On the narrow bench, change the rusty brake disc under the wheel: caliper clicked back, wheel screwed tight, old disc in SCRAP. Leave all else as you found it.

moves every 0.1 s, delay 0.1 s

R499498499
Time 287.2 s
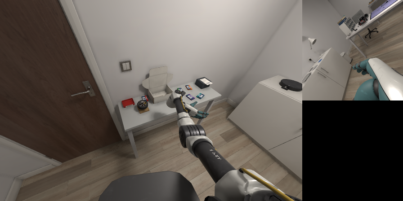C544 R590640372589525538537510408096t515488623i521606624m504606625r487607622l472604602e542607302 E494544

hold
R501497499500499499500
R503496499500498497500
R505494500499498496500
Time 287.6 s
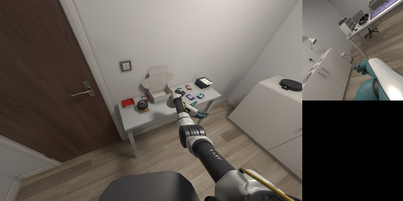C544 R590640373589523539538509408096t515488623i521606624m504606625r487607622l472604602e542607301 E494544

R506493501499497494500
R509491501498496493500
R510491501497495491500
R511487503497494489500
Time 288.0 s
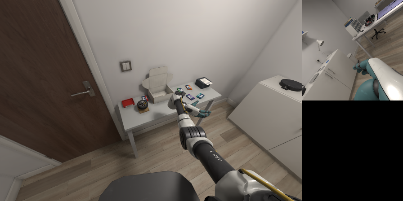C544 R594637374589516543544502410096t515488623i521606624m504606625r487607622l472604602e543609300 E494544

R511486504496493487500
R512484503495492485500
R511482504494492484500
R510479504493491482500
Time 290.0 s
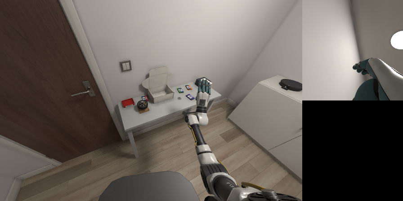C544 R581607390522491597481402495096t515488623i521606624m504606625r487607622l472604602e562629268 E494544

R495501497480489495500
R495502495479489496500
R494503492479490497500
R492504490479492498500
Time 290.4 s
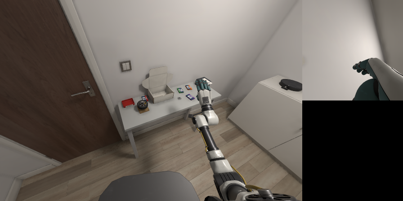C544 R579609390508518598472406520096t515488623i521606624m504606625r487607622l472604602e573628260 E494544

R491504487480493499500
R490505485479494499500
R490506482479495498500
R489507480480495497500
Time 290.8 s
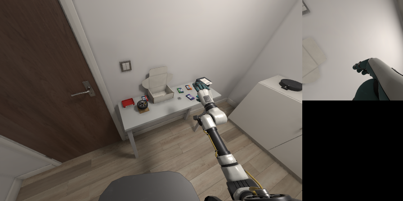C544 R575614383500549587467418546096t515488623i521606624m504606625r487607622l472604602e585624252 E494544

R490507479481496497500
R490508478482497497500
R491507477482498497500
R491507477483499497500
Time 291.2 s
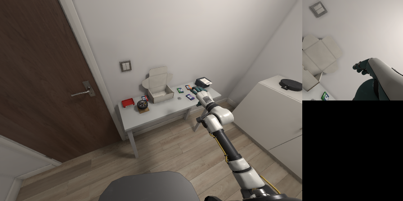C544 R572618375498567574462431562096t515488623i521606624m504606625r487607622l472604602e591620249 E494544

R492506477485500497500
R493506477486500496500
R494505478487500496500
R495504480488500496500
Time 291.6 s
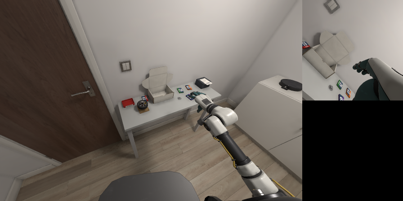C544 R569621365502581558459448575096t515488623i521606624m504606625r487607622l472604602e596616245 E494544

R496504481489500497500
R496502483491501497500
R497502485492501497500
R497501488494501497500
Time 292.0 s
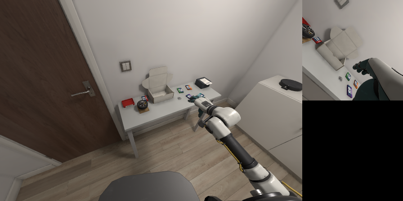C544 R568624357507589545458462582096t515488623i521606624m504606625r487607622l472604602e601612243 E494544

R497501490495500498500
R498500493496500499500
R498500496
R499499498
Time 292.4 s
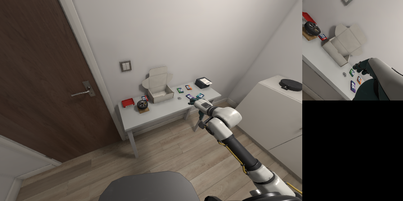C544 R568624353509591540457467584096t515488623i521606624m504606625r487607622l472604602e602610243 E494544

hold
hold
R498499501
hold
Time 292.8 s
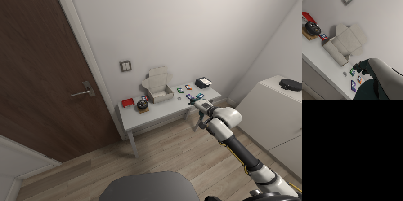C544 R568624353509591540457467584096t515488623i521606624m504606625r487607622l472604602e603609242 E494544

B501501502
B504503510
B508508524
B513514540
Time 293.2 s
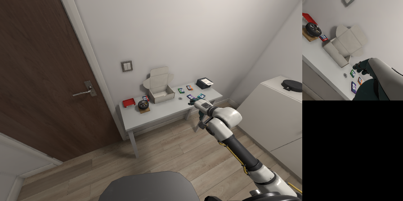C544 R568624353508591540457467584096t515488623i521606624m504606625r487607622l472604602e602610243 E494544

B518520554
B522524564
B524526571
B525527575
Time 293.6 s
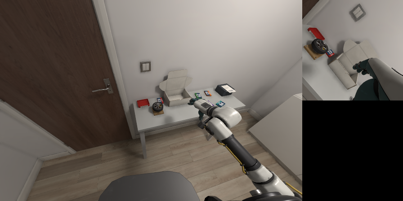C544 R567624353509591540457467584096t515488623i521606624m504606625r487607622l472604602e602611243 E494544

B525527575
B523525570
B521523563
B517519552
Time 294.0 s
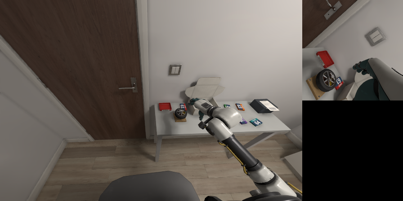C544 R568625353509591540457468584096t515488623i521606624m504606625r487607622l472604602e604610238 E494544

B513514540
B508508525
hold
R501498498500500500500
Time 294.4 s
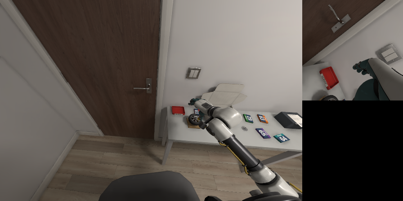C544 R569625353509591540457468584096t515488623i521606624m504606625r487607622l472604602e605609241 E494544

hold
hold
hold
hold
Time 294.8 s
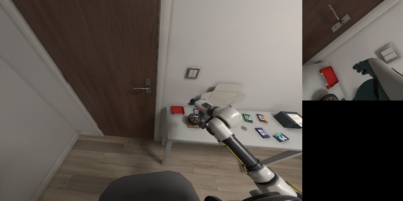C544 R568624353509591540457467584096t515488623i521606624m504606625r487607622l472604602e602610243 E494544

hold
hold
hold
E496500
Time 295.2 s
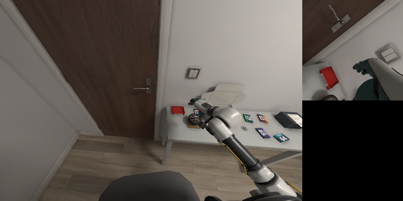C544 R568624353509591540457468584096t515488623i521606624m504606625r487607622l472604602e603610242 E494544

E477500
E445501
E410502
E385503
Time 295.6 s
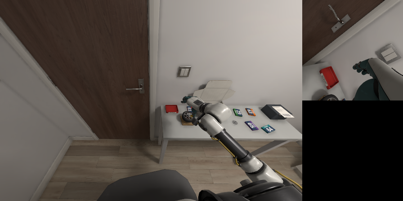C544 R553624361504591540447468578096t515488623i521606624m504606625r487607622l472604602e600610255 E487544

R498498500 E376503
E385503
E412502
hold
